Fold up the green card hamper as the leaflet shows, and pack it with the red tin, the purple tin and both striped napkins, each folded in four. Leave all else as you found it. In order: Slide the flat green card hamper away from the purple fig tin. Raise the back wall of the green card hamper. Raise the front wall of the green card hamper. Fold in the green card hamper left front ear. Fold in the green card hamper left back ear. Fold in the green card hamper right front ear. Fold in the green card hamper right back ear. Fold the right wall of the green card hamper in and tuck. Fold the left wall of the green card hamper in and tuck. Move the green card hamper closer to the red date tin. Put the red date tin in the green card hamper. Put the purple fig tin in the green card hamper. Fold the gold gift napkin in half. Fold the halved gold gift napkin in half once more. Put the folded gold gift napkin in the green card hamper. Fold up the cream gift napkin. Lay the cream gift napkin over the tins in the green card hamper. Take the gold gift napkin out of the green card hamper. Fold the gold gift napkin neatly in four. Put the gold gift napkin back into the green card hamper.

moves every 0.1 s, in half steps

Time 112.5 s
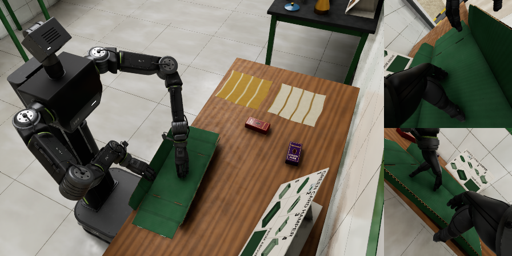C549 R428801448519598496593481469070t512499605i518581606m503582605r489582602l477580590e391720395 L465812464500600500497500600080t512511603i518411604m504410605r489410602l476412586e454729549

R515516494492512490500m500499500e597412623
R509510495493508494500e552456581
hold
hold
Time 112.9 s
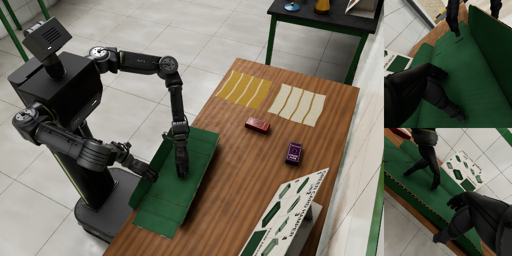C549 R430803447523597492590476465070t512498605i518581605m503581605r489582602l477580590e403709410 L465812465500600500497500600080t512511603i518411604m504410605r489410602l476412586e454729549

hold
hold
hold
hold
Rt500504500i499496500m500496500r500495500l500496502
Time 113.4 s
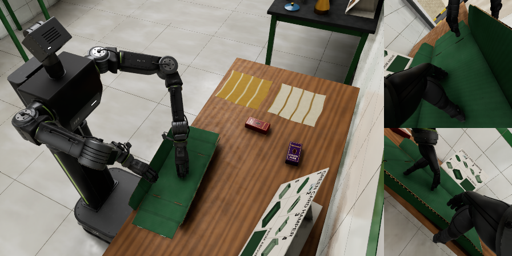C549 R430803447523597491590476465070t513498605i518581605m503581605r489582602l477580590e403709411 L465812465500600500497500600080t512511603i518411604m504410605r489410602l476412586e454729549

Ri499495500m500495500l500495502
Rt500504500i500495500m500495500r500495500 Lm499504502
Rt500504500i500495500m500495500r500495500l500495501
Rt500504500i500495500m500495500r500495500l500495500
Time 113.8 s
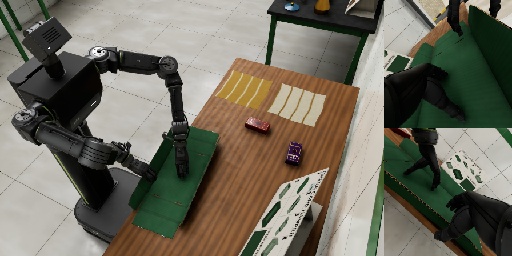C549 R430803447523597491590476465058t513504605i518574605m503574605r489574602l477573592e403709411 L465812465500600500497500600080t512511603i518411604m504410605r489410602l476412586e454729549

Rt500504500i500495500m500495500r500495500l500496500
Rt500504500i500495500m500495500r500495500l500496500 Lm498505501
Rt500504500i500495500m500495500r500495500l500495500
Rt500504500i500495500m500495500r500495500
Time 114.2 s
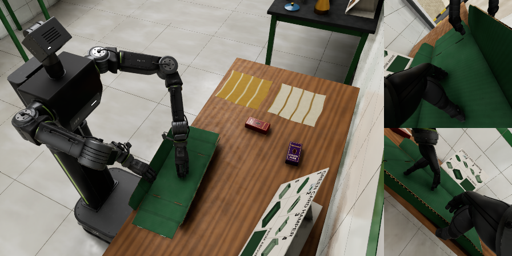C549 R430803447522597491590476465047t513508605i517568605m503568605r489568602l477567592e403709411 L465812465500600500497500600080t512511603i518411604m503410605r489410602l476412586e454729549

Rt500504500i500495500m500495500r500495500l500496500
Rt500504500i500495500m500495500r500495500l500496500
Rt500504500i500495500m500495500r500495500l500496500
Rt500504500i500495500m500495500r500495500l500496500
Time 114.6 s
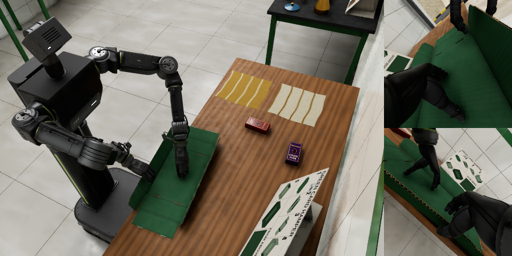C549 R430803447522597491590476465036t513513605i517561605m503562605r489562602l477562592e403709411 L465812465500600500497500600080t512511603i518411604m503410605r489410602l476412586e454729549

Rt500505500i500495500m500495500r500495500l500495500
Rt500505500i500495500m500495500r500495500l500495500
Rt500505500i500495500m500494500r500495500l500495500
Rt500505500i500495500m500494500r500495500l500494500
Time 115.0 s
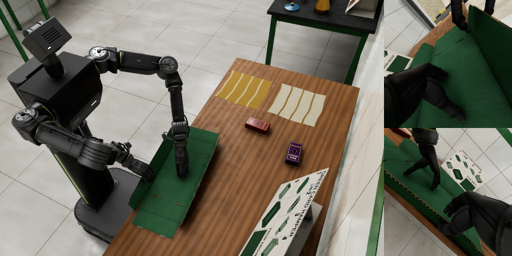C549 R430803447523597491590476465024t513519605i517555605m503555606r489556602l476556592e403709411 L465812465500600500497500600080t512511603i518411604m503410605r489410602l476412586e454729549

Rt500505500i500494500m500494500r500495500l500494500
Rt500506500i500494500m500494500r500495500l500494500
Rt500501500i500494500m500494500r500495500l500494500
Rt500499500i500494500m500494500r500495500l501494500
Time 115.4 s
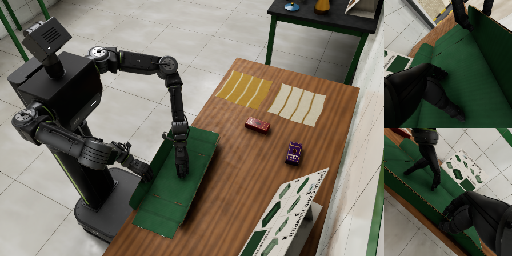C549 R430803447522597491590476465013t513522605i517548606m503547606r489550602l476548592e403709411 L465812465500600500497500600080t512511603i518411604m503410605r489410602l476412586e454729549

Ri500494500m500494500r500495500l501495500 Lm499505501
Rt500504499m500499499r500494500
Rt501511498i500496498m500498499r500495500
Rt500506500i500497500m500498500r500497500
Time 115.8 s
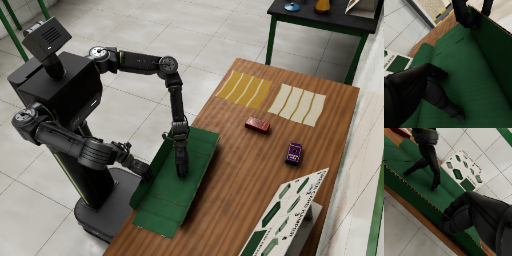C549 R430803447522597491590476465004t513526604i517542605m503544605r489543602l477544592e403709411 L465812465500600500497500600080t512511603i518411604m503410605r489410602l476412586e454729549

Rt500505499i500497499m500498500r500494500l500495500
Rt501509497i500495498m500497498
Rt502515494i499491496m500496497
Rr501496498
Rt501515495i499492497
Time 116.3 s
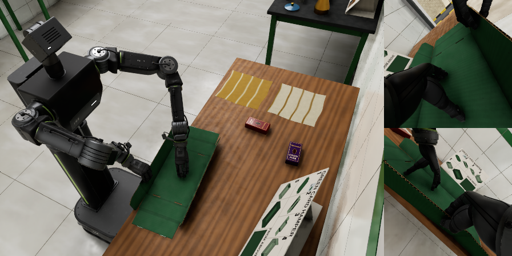C549 R430803447522597491590476465000t513529604i517540604m503541604r489540603l477540592e403709411 L465812465500600500497500600080t512511603i518411604m503410605r489410602l476412586e454729549

Rm501497499r501496498
hold
hold
L499502503
L499500503m499505502
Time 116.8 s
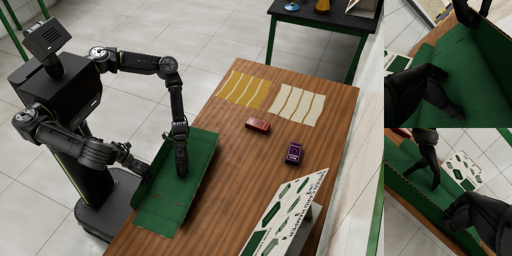C549 R430803447523597491590476465000t513529604i517540605m504540604r489540603l477539592e403709411 L465812465500600500497500600080t512511603i518411604m503410605r489410602l476412586e454729549

L498496501
L498492501
R497498499501502502500 L496488500
R495498498 L496486500
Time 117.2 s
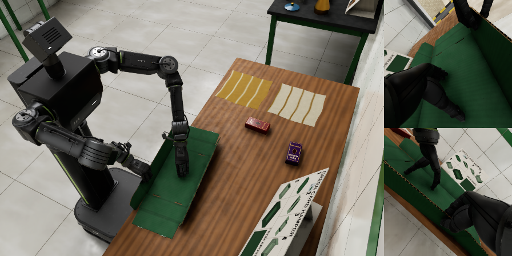C549 R430803447522597491590476465000t513529604i517540605m504540604r489539603l477539592e403709411 L465811465500600502497498600080t512511603i518411604m502414607r489410602l476412586e454728549

Lm500498499
L496492500m501496498
R496500500
Rm500498499r502495498
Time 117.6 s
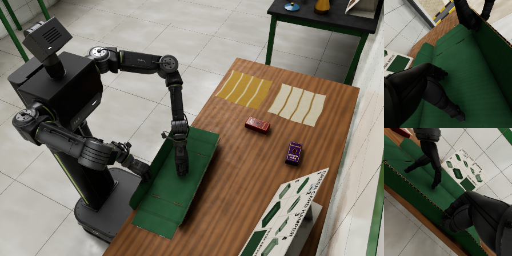C549 R430803447522597491590477464000t513529604i517540605m504540604r489539603l477539592e403709411 L465810465500600502497498600080t512511603i518411604m503412605r489410602l476412586e454727549

Lm500499500
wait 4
R496498500
hold
hold
hold
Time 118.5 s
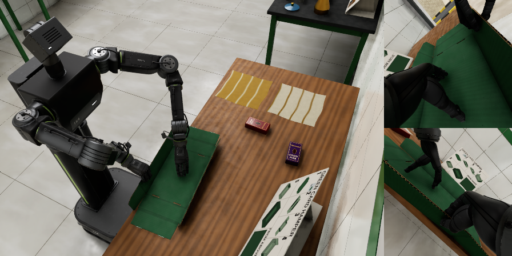C549 R430803447522597491590477464000t513529604i517540605m504540604r490539603l477539592e403709411 L465810465500600502497498600080t512511603i518411604m503410605r489410602l476412586e454727549

B499500499
B491500490
B480500476
B473501468
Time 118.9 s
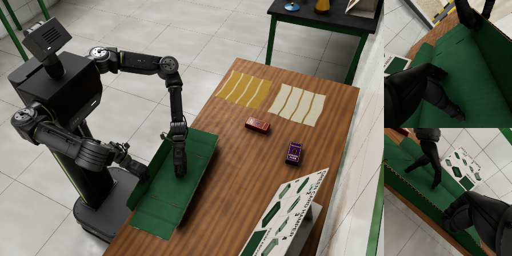C549 R426803446521597491589477461000t513528604i517539605m504540604r490539603l477539592e397709410 L461811462499600502500498600080t512511603i518411604m503410605r489410602l476412586e452727548

B476501473
hold
hold
hold
